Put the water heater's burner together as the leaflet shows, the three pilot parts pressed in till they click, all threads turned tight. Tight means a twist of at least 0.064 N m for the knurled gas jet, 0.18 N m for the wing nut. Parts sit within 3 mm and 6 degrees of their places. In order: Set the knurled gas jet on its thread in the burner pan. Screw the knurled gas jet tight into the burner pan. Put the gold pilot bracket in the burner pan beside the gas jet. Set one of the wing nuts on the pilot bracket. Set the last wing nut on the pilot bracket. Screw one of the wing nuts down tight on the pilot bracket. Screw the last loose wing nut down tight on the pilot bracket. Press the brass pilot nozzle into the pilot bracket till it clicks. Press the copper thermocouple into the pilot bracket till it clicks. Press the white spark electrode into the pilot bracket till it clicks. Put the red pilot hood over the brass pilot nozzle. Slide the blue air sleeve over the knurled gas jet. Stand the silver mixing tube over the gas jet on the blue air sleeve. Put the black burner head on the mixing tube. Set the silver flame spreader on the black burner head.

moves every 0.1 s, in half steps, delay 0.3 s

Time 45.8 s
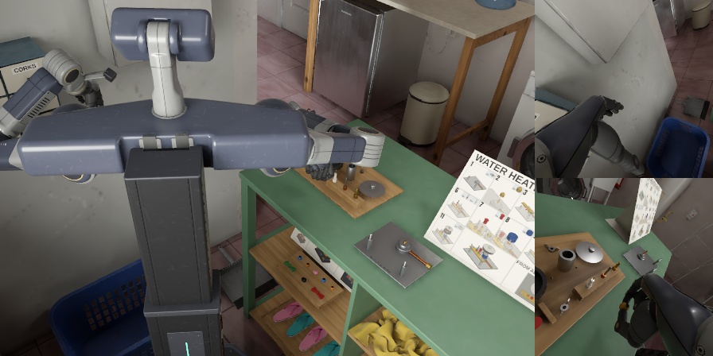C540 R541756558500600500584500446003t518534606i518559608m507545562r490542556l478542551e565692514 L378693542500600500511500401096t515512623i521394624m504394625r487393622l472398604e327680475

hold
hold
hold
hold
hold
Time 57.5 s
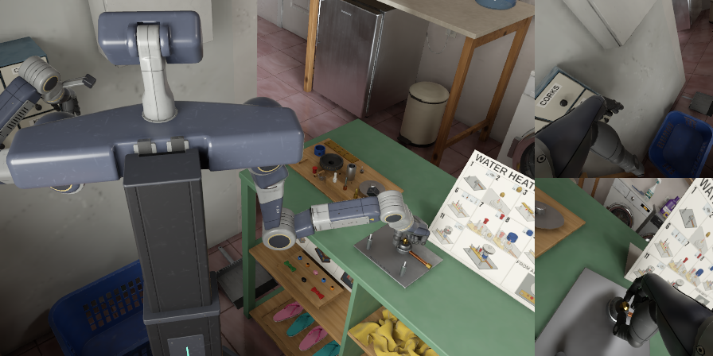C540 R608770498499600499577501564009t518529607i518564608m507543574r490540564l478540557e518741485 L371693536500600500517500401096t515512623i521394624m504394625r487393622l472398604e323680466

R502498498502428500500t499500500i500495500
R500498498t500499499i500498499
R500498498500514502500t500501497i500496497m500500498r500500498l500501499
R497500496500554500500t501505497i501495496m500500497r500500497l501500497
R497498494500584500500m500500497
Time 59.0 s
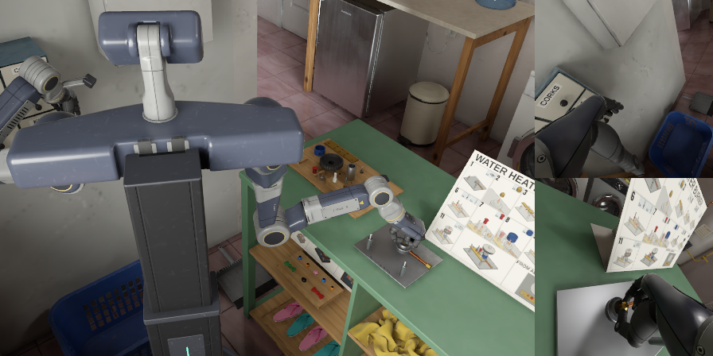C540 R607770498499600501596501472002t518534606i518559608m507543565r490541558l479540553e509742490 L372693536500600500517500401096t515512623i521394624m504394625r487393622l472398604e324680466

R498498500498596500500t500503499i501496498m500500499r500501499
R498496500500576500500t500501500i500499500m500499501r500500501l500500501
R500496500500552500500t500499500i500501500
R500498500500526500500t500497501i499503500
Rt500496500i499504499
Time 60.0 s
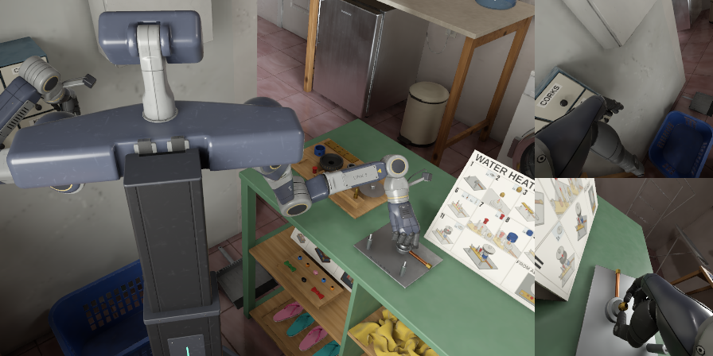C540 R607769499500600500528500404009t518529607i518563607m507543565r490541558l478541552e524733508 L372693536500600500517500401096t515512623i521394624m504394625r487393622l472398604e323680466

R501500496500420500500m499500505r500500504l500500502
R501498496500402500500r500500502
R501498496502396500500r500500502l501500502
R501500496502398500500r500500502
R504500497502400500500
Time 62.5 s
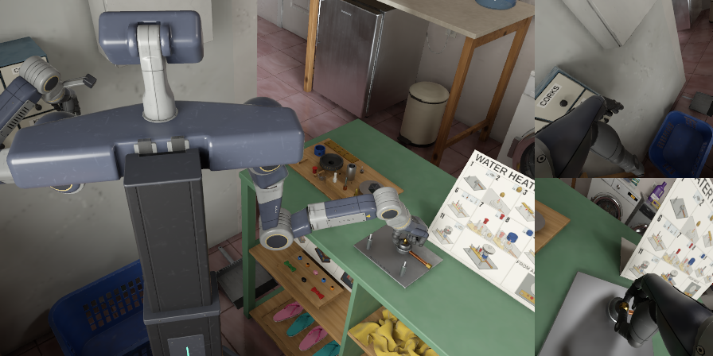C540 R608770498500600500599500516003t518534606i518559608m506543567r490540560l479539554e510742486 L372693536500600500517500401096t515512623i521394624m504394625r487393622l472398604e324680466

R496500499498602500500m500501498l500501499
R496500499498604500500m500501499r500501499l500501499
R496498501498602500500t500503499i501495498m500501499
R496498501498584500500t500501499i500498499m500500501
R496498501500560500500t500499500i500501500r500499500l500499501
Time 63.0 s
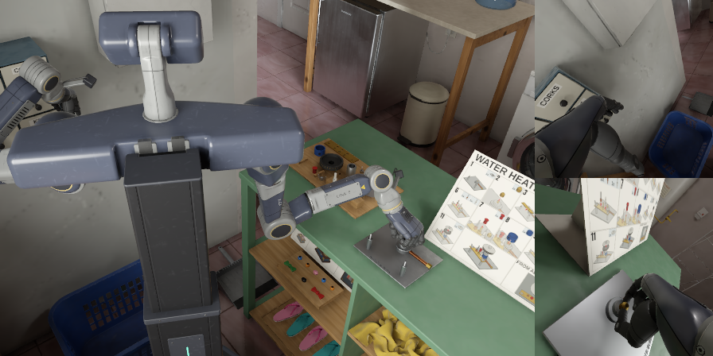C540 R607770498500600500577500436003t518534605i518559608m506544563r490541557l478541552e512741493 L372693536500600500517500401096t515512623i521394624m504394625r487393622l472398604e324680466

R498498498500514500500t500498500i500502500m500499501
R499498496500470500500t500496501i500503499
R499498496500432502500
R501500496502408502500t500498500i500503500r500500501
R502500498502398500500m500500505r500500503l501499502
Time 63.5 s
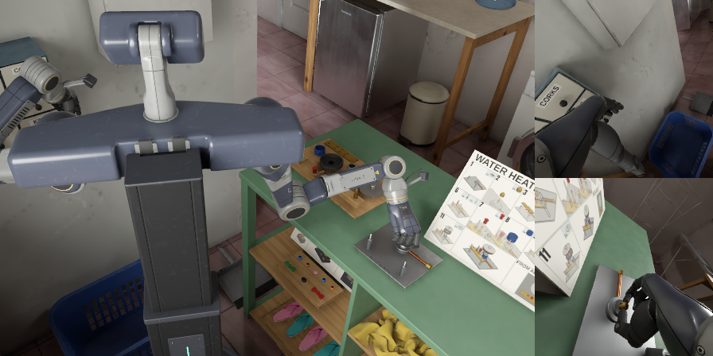C540 R607770499500600500543500410006t518532606i518561608m506544564r491540557l478540552e520736504 L372693536500600500517500401096t515512623i521394624m504394625r487393622l472398604e323680466

R502498498502396498500m500500506r500499504l501498503
R504498497502398498500m500500506r499501505l501499505
R504498497502400500500t500500501m500500505r499501504
R504500499502400500500m500500504r500501503e509502470
R504500499502400498500r500500502l500500502
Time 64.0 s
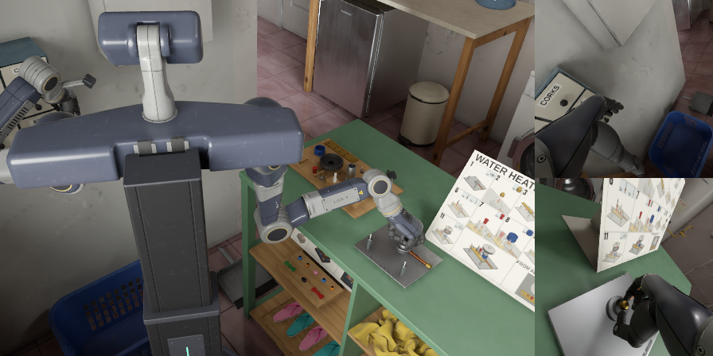C540 R607770498499600500598501479009t518530606i518564608m506544570r490540561l479539555e509742489 L371693536500600500517500401096t515512623i521394624m504394625r487393622l472398604e323680466

R504502497502400500500m500500502r500500502
R504498499502398500500t500502500i500498500r500500502l500500502
R504498499502396500500t499505500i500495500e583480498
R504498501502396500500i500495500
R504498497502412500500i500495500
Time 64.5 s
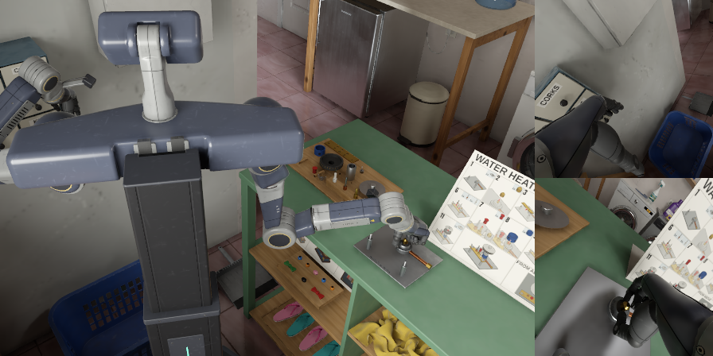C540 R608770498499600499574501567009t518530607i518564608m506543574r490541565l479539559e518741486 L371693536500600500517500401096t515512623i521394624m504394625r487393622l472398604e324680466

R502496498502434500500t500497500i501495500
R500498498500460500500t500499498i500498498l500500499
Rt500503497i501496497m500500497r500500498l500500498
Rt501506497i501494496r500500497l501500497
Rm500500497
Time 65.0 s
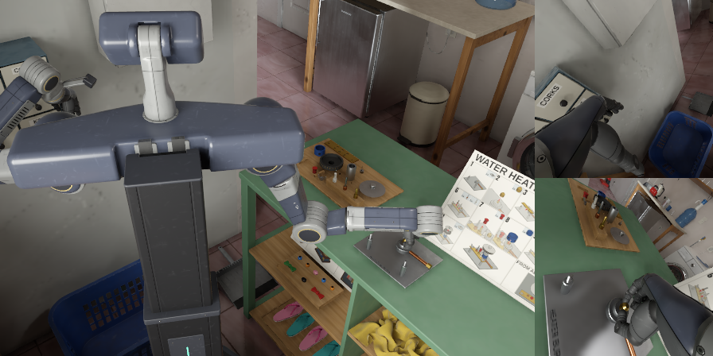C540 R608770499500600500515500599005t517532607i518559609m507543574r490541566l479539560e535735484 L372693536500600500517500401096t515512623i521394624m504394625r487393622l472398604e324680466

Rt500505498i501493497m500500497r500500497l501501497
Rt500505498m500500497r500500497
R499498496500506500500m500500497l500500498
R499498496500524500500m500500497r500500497l500500498
R499498496500548500500m500500497l500500498
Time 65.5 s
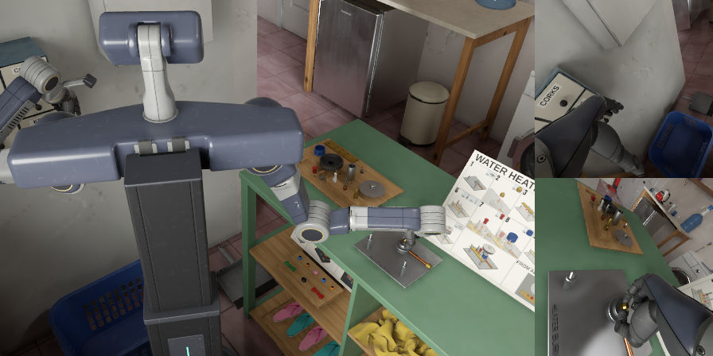C540 R608770499500600500512500599003t518534606i518559608m507544570r490541562l479540556e536734484 L372693536500600500517500401096t515512623i521394624m504394625r487393622l472398604e323680466

R499498496500574500500
R499500494500592500500m500500497r500501497l500501498
R497500494500598500500
R497500494500598500500
R497500494500598500500m500501498r499501499l500501499
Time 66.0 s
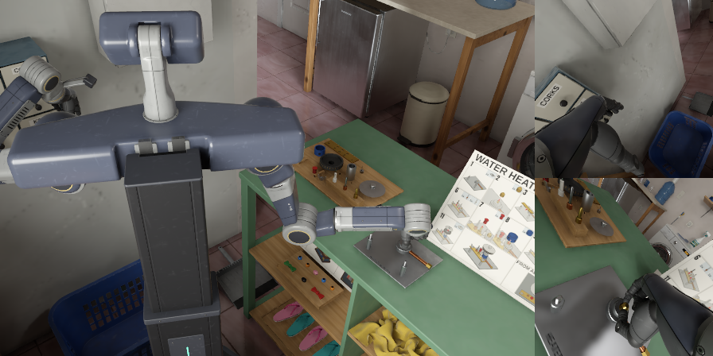C540 R608770499499600500560501580002t517534606i518559608m507544565r490541558l479540553e523739486 L372693536500600500517500401096t515512623i521394624m504394625r487393622l472398604e323680466

R495500497500596498500
R495500497498594498500
R495500497498594500500
R496500499500598500500
R496500499500600500500
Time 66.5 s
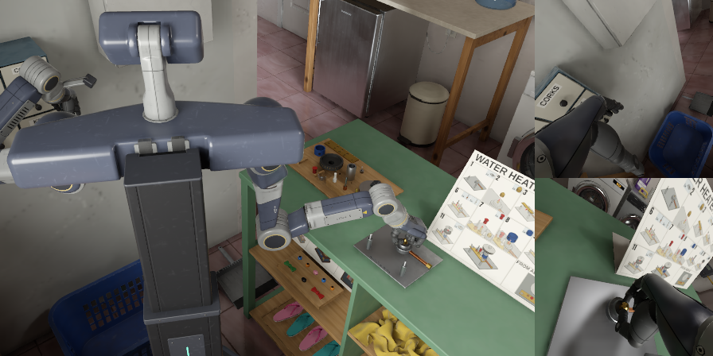C540 R608770498500600500600500502003t517534606i518559608m507545562r490542556l478541551e509742485 L372693536500600500517500401096t515512623i521394624m504394625r487393622l472398604e323680466

R496498499498600500500
R496498499498596500500t501503499i501495498r500501499e553478552
R498498500500578500500t500501499i500498499r500501500
R498498500500552500500t500499500i500501500r500499500
R498498498500508500500t500498500i500503500r500499500
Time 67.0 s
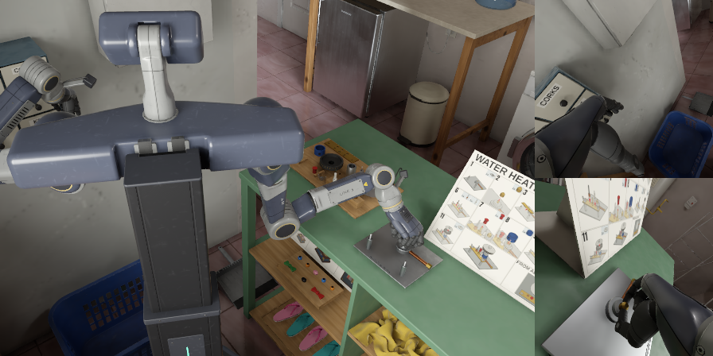C540 R607770498500600500562500422003t518534606i518559608m507545562r490542556l478541551e518739496 L372693536500600500517500401096t515512623i521394624m504394625r487393622l472398604e324680466

R500498498500466500500t500496501i500503500
R501498496500432500500i500503500
R501500496502412500500t500498500i500503500m500500502r500500502l500499501
R502500498502402500500m500499505r500499504l501498502
R504498497500400500500m500499506l501498505
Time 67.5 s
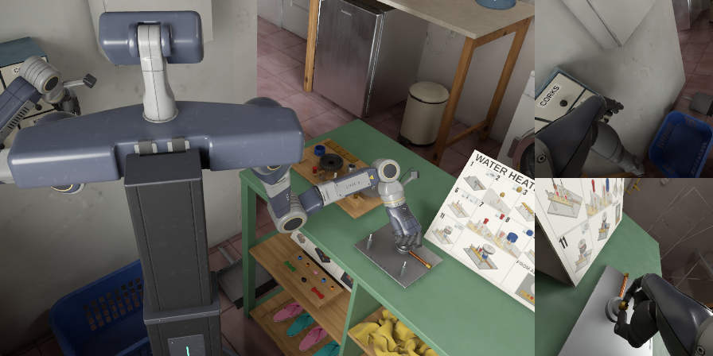C540 R607770498500600500566500425008t518530607i518562608m507545562r490541556l478541551e517739495 L372693536500600500517500401096t515512623i521394624m504394625r487393622l472398604e323680466

R504498497500402500500m500500506r500499506l500500504
R504500497502404500500m500500506l500500503
R504500499502406500500m500500505r500500504l500500502
R504498499502406500500r500500502
R504498499504404499500m500500502r500500502l500500502
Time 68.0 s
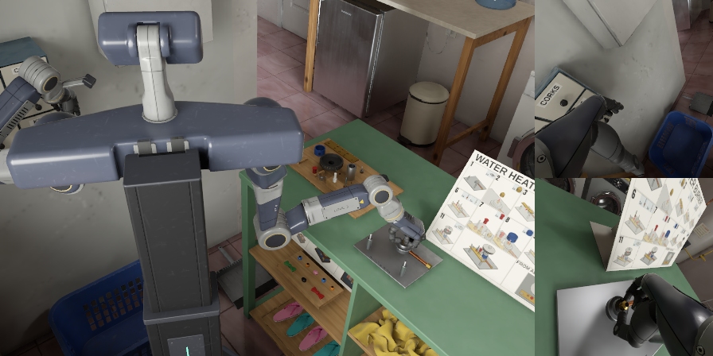C540 R607770498499600499600501506009t518530606i518564608m507544570r490540563l478540556e509743485 L371693536500600500517500401096t515512623i521394624m504394625r487393622l472398604e323680466

R504498499504402499500t500502500i500497499l501500503
R504498499502400500500t500505500i500494499
R502498502502402500500i500495500
R502498500502418500500i500495500
R500498498500440500500t500498500i500500499
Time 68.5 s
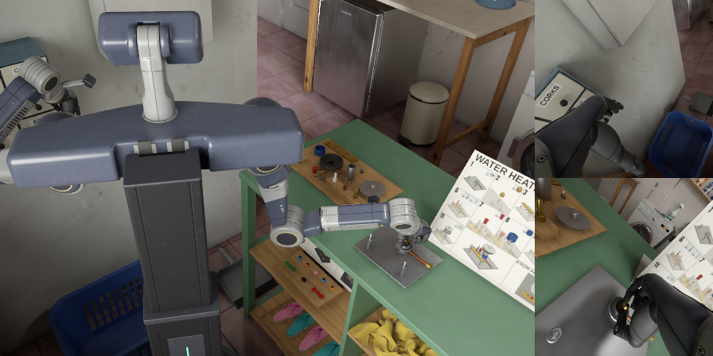C540 R608770499500600499556501583006t518531606i518562608m507543574r490540566l479539559e525739486 L372693536500600500517500401096t515512623i521394624m504394625r487393622l472398604e323680466

R500498498500480500500t500501499i501497498m500500499r500500499l500500499
R500500498500524500500t500503498i501495497m500500497r500500497l500500497
R497500496500562500500t500505497
R497500496500586500500t501506498i501494498m500500497r500500497
R497500494500598500500m500500497r500500497l501501498
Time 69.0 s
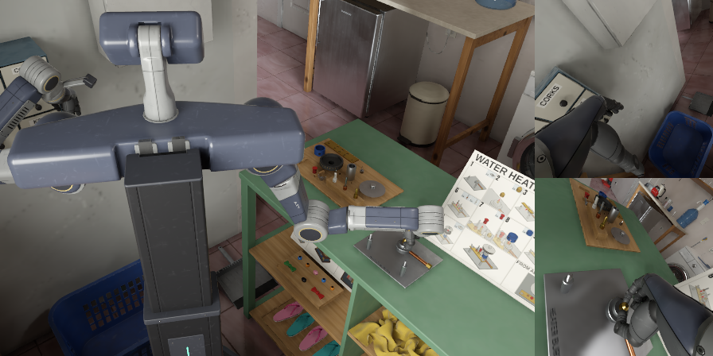C540 R608770499500600500525500597004t518533606i518559607m507544573r490540565l479539559e534735485 L372693536500600500517500401096t515512623i521394624m504394625r487393622l472398604e324680466

R497500494500600500500m500500497l501501498
R495500495500598500500i501494497m500500497r500500497l501501498
R495500497500596498500m500500497r500500497l500500498
R495500497498596498500m500500497l500500498
R495500497498596500500m500500497r500501497l500500498
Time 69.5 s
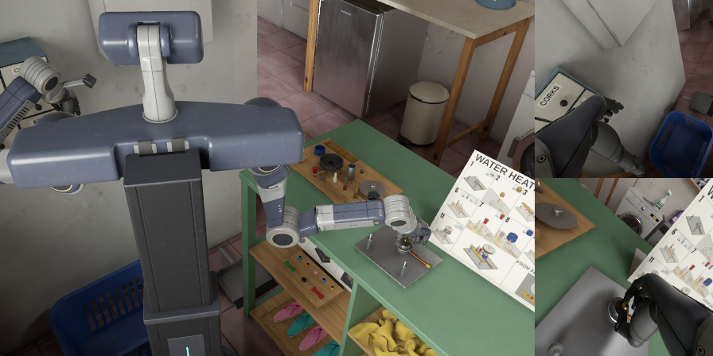C540 R608770498499600500590501543002t518534606i518559608m507544568r490540561l479540555e513742486 L372693536500600500517500401096t515512623i521394624m504394625r487393622l472398604e324680466

R496500499500596500500e508496511
R496500499500598500500i501493497m500501498l500501498
R498500498498600500500
R498500500498600500500t500504498r500501499
R496498501498586500500t500502499i501497499
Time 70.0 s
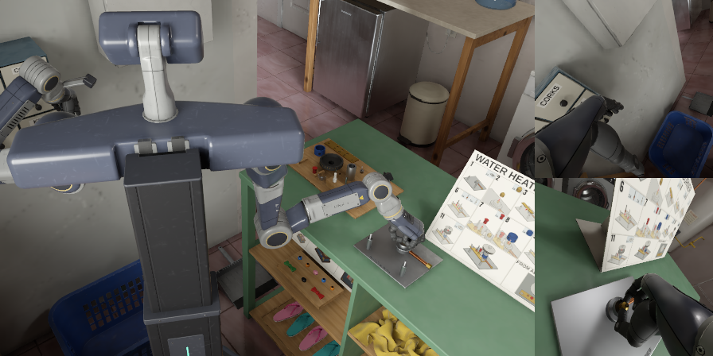C540 R607770498500600501590501456002t518534606i518559608m507544564r490541557l479541552e511742488 L372693536500600500517500401096t515512623i521394624m504394625r487393622l472398604e324680466

R498498500498566500500t500501500i500501500m500499501r500500501l500499501
R498498500500540500500t500499500i500502500r500499501
R498498498500516500500t500497501i499503499
Rt500496500i499503499
Rt500497500i500502500
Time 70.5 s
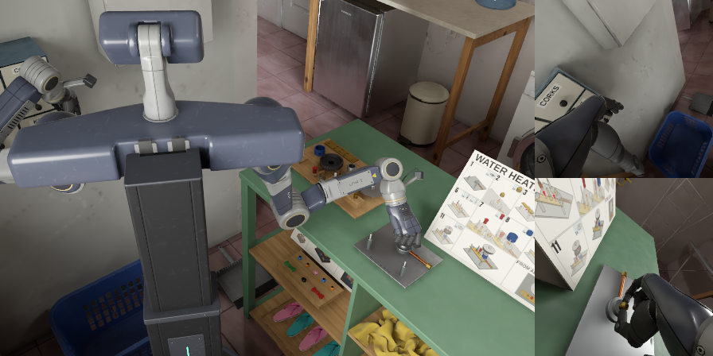C540 R607770499500600500541500409004t518533606i518560608m507544564r490541557l478541552e522736501 L372693536500600500517500401096t515512623i521394624m504394625r487393622l472398604e324680466

Rt500499499i500502500m500500502r500500501l501500501
R502500498500486500500m500500506r500500502l500500503
R500500498500466500500r500501505l500499503
R499500496502442500500m499500506r500500504
R501500496502418500500m499500504l500500502
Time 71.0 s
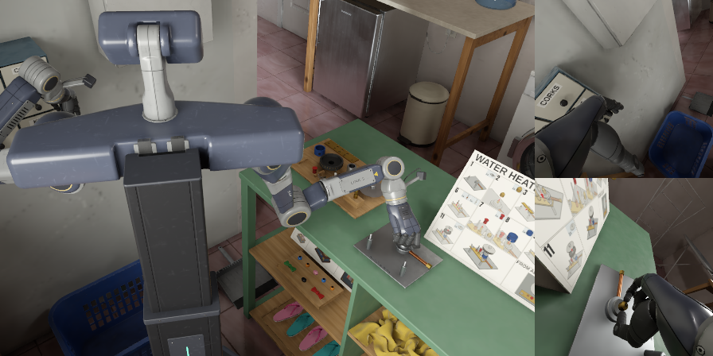C540 R607770499500600500543500410009t518530606i518564608m507543567r491540558l478540553e522736500 L372693536500600500517500401096t515512623i521394624m504394625r487393622l472398604e323680466

R501500496500404500500m500500503r499500502l501500502
R502500498500400500500m500500502
R502500498502402500500r500500502l500500502
R504498497502404500500r500500502l500500502
R504498499502406500500r500500502
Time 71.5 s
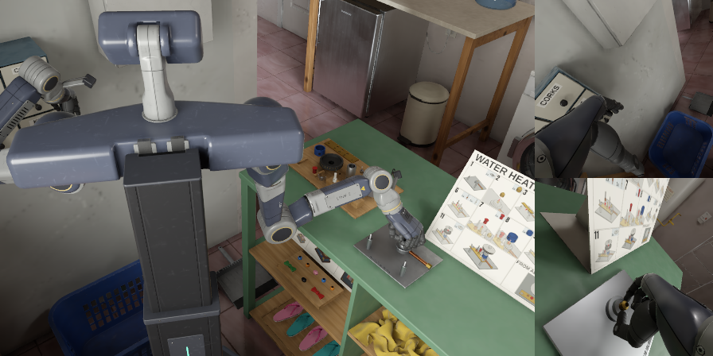C540 R607770498499600499590500456009t518530606i518564607m506543573r490541563l478540557e512741490 L371693536500600500517500401096t515512623i521394624m504394625r487393622l472398604e323680466

R504500499502406500500
R504500499502404500500
R504500499502402500500l501499501
R504498499502400500500t499505500i500495500
R504498499502400500500
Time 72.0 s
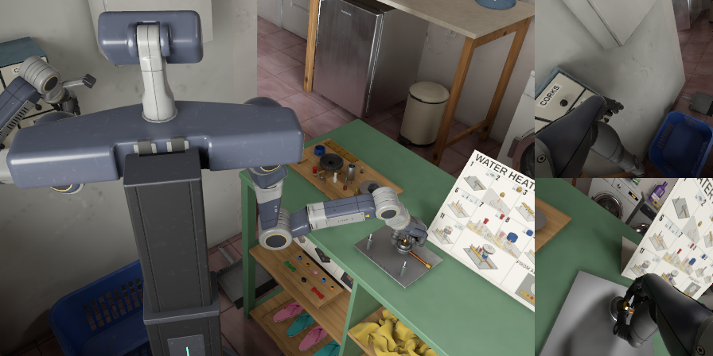C540 R607770498499600499586501551009t518530606i518564607m506543574r490541565l478540559e514742486 L371693536500600500517500401096t515512623i521394624m504394625r487393622l472398604e324680466

R502498500502410500500
R500498500502430500500t500497500i500495500
R500498498500464500500t500498500i500499500
R500500498500508500500t501501498i501497498m500500499r500500499l500501499
R499500496500548500500t501505498i501496497m500500497r500500497l500500497
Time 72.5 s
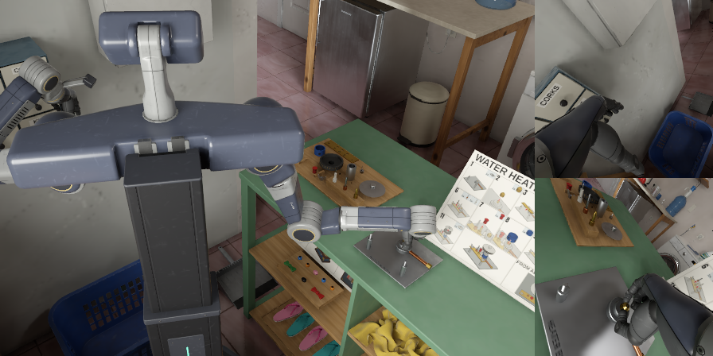C540 R608770499500600500525500597004t517533606i518560608m506543574r490541566l479539560e531736486 L372693536500600500517500401096t515512623i521394624m504394625r487393622l472398604e324680466

R497500496500580500500t500502499i500498498l501500497
R497500496500596500500t500502500i500498499m500500497r500500497l501500497
R497498494500600500500i500497499m500500497r500500497l501500497
R497498494500600500500m500500497
R497500496500598500500t501503499i501495498m500500497r500500497l500500498
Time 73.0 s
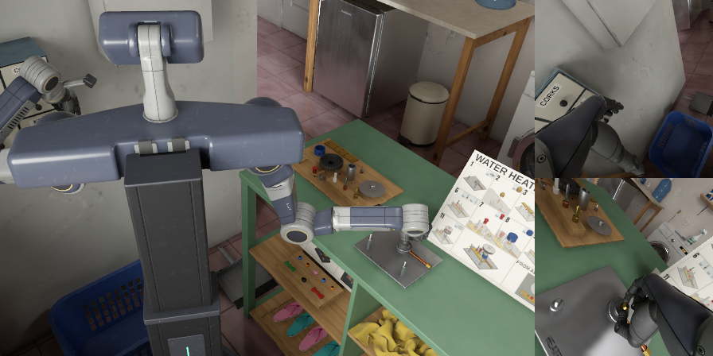C540 R608770499500600500563500578003t517533606i518559607m506543571r490541563l479539557e522739487 L372693536500600500517500401096t515512623i521394624m504394625r487393622l472398604e324680466

R497500496500598500500i501494497m500500497r500501497l500501498
R495500497498598500500t501504498i501493497m500500497
R495500497498598500500m500500497r500501498l500501498
R495500497498598498500m500501498r500501498
R496500499498600498500m500501498
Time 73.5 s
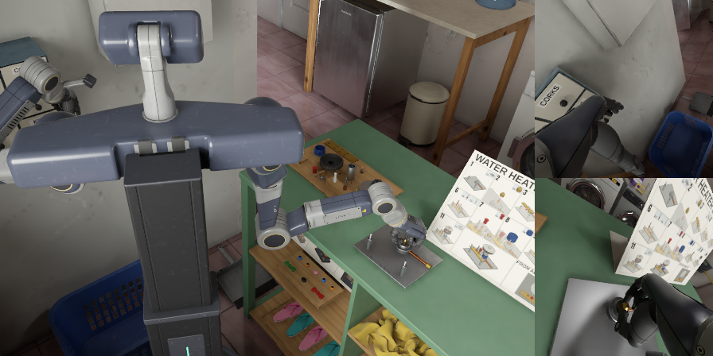C540 R608770498499600500600501497003t518534606i518560608m506543566r490541559l479540553e509742486 L372693536500600500517500401096t515512623i521394624m504394625r487393622l472398604e324680466

R496500499498602500500i501494497l500501499
R496500499500596500500t500503499i501496498
R496498501498576500500t500501500i500499500m500500501l500500501e548474547
R496498499498546502500t500499500i500501500r500500501l500499501
R498498498500502502500t500497501i500502500
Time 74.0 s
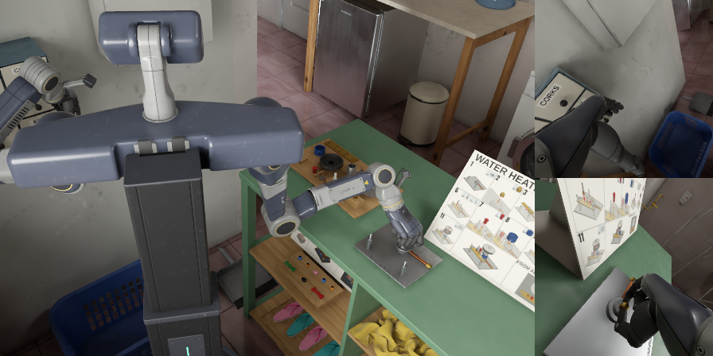C540 R607770499501600501558500418003t518534606i518559608m506544563r490542557l478541551e518738498 L372693536500600500517500401096t515512623i521394624m504394625r487393622l472398604e324680466

R498500498500460500500t500496500i500503499
R499500496500426500500
R501498496500406500500t500499499
R501498496500400500500
R502500498502400500500t500501500i500501500m500499503r500500502l501500502
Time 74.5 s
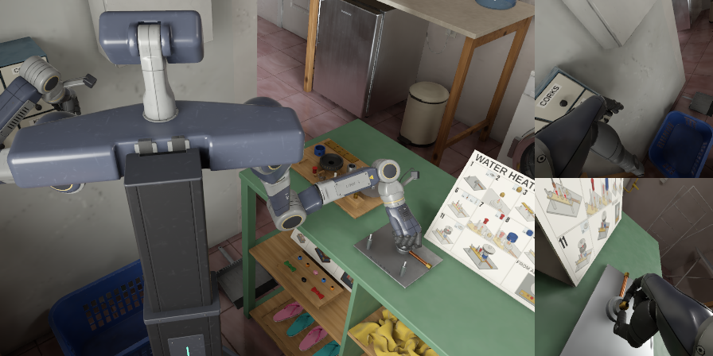C540 R607770499500600500566500425009t518530606i518563607m506544564r490542558l478540552e516739496 L372693536500600500517500401096t515512623i521394624m504394625r487393622l472398604e323680466

R504500499502400500500
R504498497502402500500
R504498497502404500500r500499501
R504498499502404500500e538496498
R504500499502402500500m500500502r500499501l500499501
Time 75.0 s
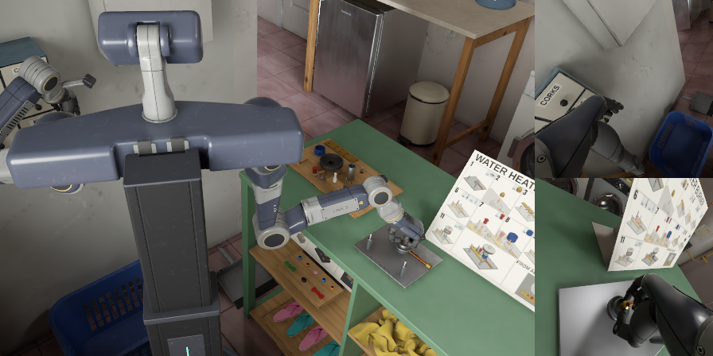C540 R607770498499600500600501508008t518531606i518564607m506543567r490542560l479540554e509742486 L371693536500600500517500401096t515512623i521394624m504394625r487393622l472398604e324680466

R504500499502400500500t499504501i500496501m500500507r500499506l500499505
R504498501502398500500t499505501
R504498499502402500500i500495500
R502498500502420500500t500498500i501495500
R502498500500442500500i500497499
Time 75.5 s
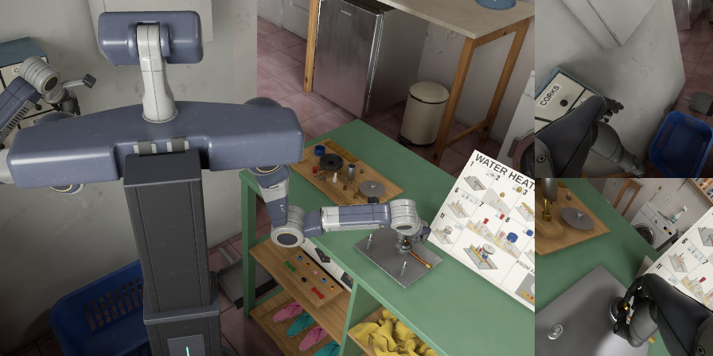C540 R608770499500600499553501585004t518533607i518561608m506543573r491540565l479539558e525739486 L372693536500600500517500401096t515512623i521394624m504394625r487393622l472398604e324680466

R500498498500468500500t500501498
Rt500505497i500497497m500500498r500500498l500500498
Ri501495497m500500497r500500497l501500497
Rt500503499i501496498m500500497
Rt500504499i501495498m500500497r500500497l501501497
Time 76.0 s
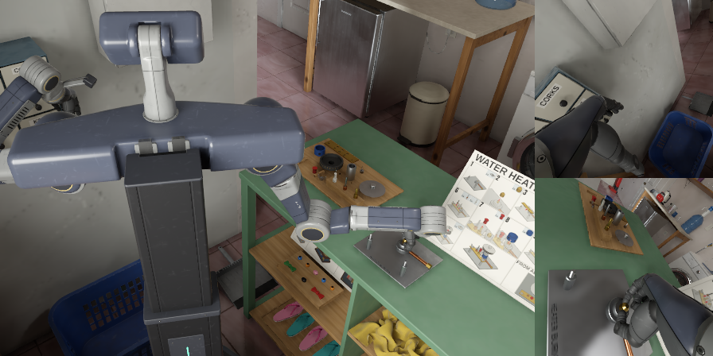C540 R608770499500600500510500599004t518533606i518559608m506543574r491540566l479539559e537734485 L372693536500600500517500401096t515512623i521394624m504394625r487393622l472398604e324680466

Rm500500497r500500497
R500498498500512500500m500500497l500500498
R499498496500534500500i501494497m500500497r499500497l500500498
R499498496500560500500m500500497l500500498
R499500496500586500500t501506497i501494497m500500497r500501497l500501498
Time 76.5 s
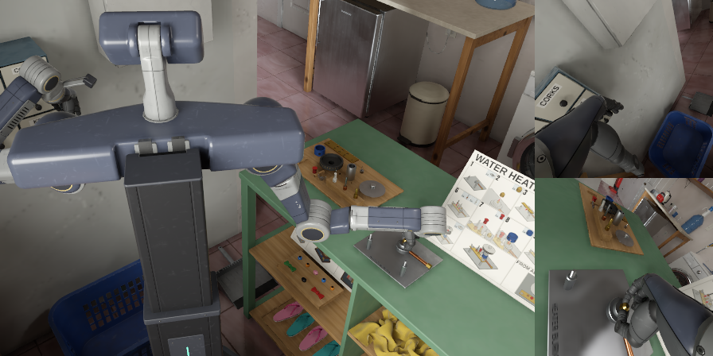C540 R608770499500600500514500599003t518533607i518559608m506543569r491540561l479540555e536734485 L372693536500600500517500401096t515512623i521394624m504394625r487393622l472398604e324680466

R497500494500602500500m500500497l500501498
R497498494500604500500i501494497r500501498
R497500494500602500500m500501498r499501499l500501499
R495500497500598498500i501493497r499501499l500501499
R495500497498594498500
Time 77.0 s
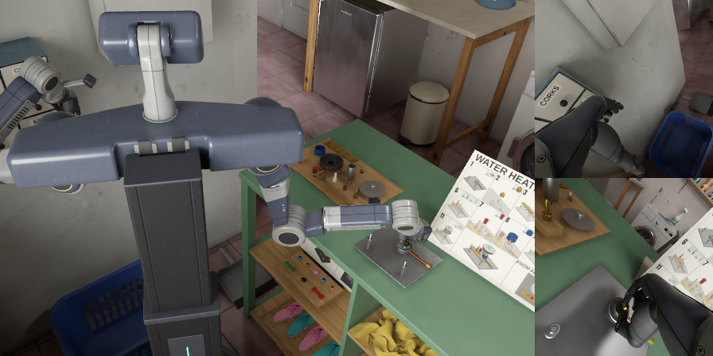C540 R608770499499600500574501567003t517534606i518559608m506543564r490541558l479541552e521740486 L372693536500600500517500401096t515512623i521394624m504394625r487393622l472398604e323680466

R495500497498592500500
R495500497500594500500m500501500r500502499
R496500499500600500500
R496500499498604502500i501494497
R496498501498588502500t500502499i500497499r500499500
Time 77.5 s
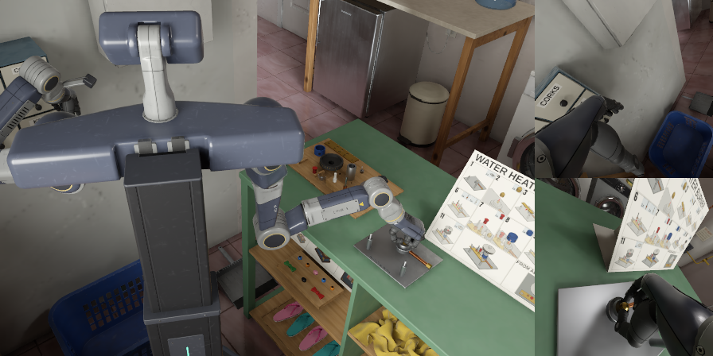C540 R608770498500600500597500475003t518534606i518559608m506545563r490542556l478542551e509742487 L372693536500600500517500401096t515512623i521394624m504394625r487393622l472398604e324680466

R496498501498566500500t500499500i500501500m500499500
R498498498500520500500t500498500i500502500
R500498498500472500500t500497500i500503500
R499500496500434502500t500496501i500503499
R501500496500408502500t500497500
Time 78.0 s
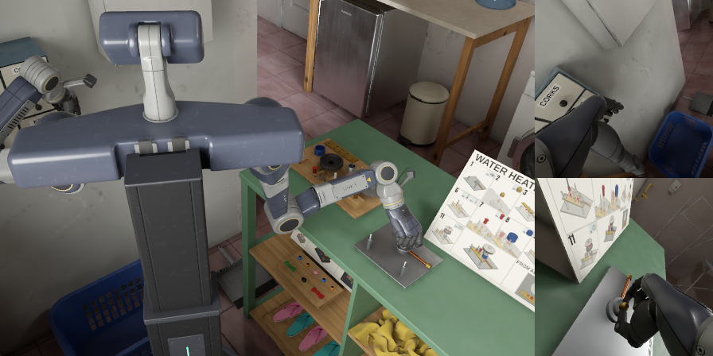C540 R607770499500600500562500421005t518533606i518560609m506545563r490542556l478542551e517739497 L372693536500600500517500401096t515512623i521394624m504394625r487393622l472398604e324680466

R502500498502396500500t500499500
R504498497502396500500i500502500m500500503r500499502l500499501e478508455
R504498497502400500500m500500506r500499504l501497503
R504500499502402500500l501498505
R504500501502402498500m500500506r500499506
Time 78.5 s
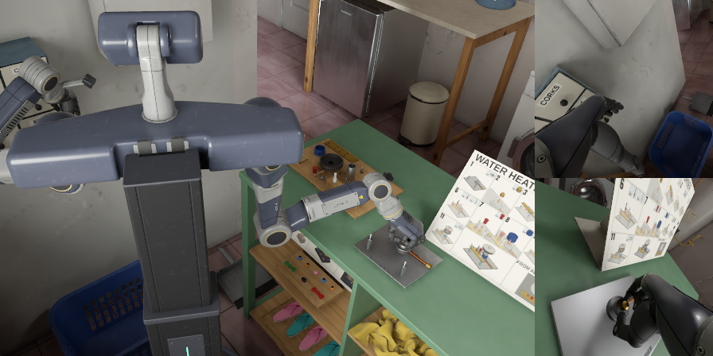C540 R607770498499600500600501491010t518529606i518563608m506544563r490542556l478542551e509742485 L371693536500600500517500401096t515512623i521394624m504394625r487393622l472398604e323680466

R504500499502400500500m500499505l500500502
R504498499502398500500t500505500i500495500m500499505r500500505l500500505
R504498499502394500500e588476493
R502498500502400500500i500495500r500500502
R502498498502422500500t500498500i501495500
